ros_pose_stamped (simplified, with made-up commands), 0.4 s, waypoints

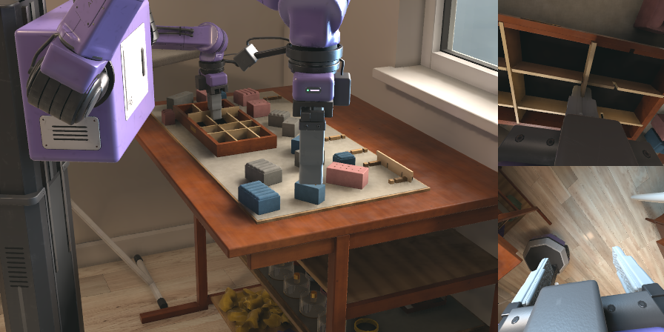R 476 -489 318, 0 0 -100, 0 -100 0, 94. L 211 544 38, 4 2 -100, -47 88 0, 3. Base. Camera 476 -1411 679, -8 92 -37, 100 9 -1
right_pose: {position: {x: 0.4762, y: -0.4894, z: 0.3178}, orientation: {x: 1.000, y: 0.001, z: -0.001, w: 0.001}}
right_gripper: {position: 0.0940}
left_pose: {position: {x: 0.2107, y: 0.5438, z: 0.0382}, orientation: {x: -0.243, y: 0.970, z: 0.004, w: 0.020}}
left_gripper: {position: 0.0034}
base: {forward: 0.0000, left: 0.0000, turn_left: 0.000}

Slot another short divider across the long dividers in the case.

right_pose: {position: {x: 0.4763, y: -0.4884, z: 0.3183}, orientation: {x: 1.000, y: 0.001, z: -0.001, w: 0.001}}
left_pose: {position: {x: 0.2128, y: 0.5401, z: 0.0355}, orientation: {x: -0.242, y: 0.970, z: 0.005, w: 0.018}}
left_gripper: {position: 0.0002}
base: {forward: -0.0001, left: 0.0000, turn_left: 0.001}
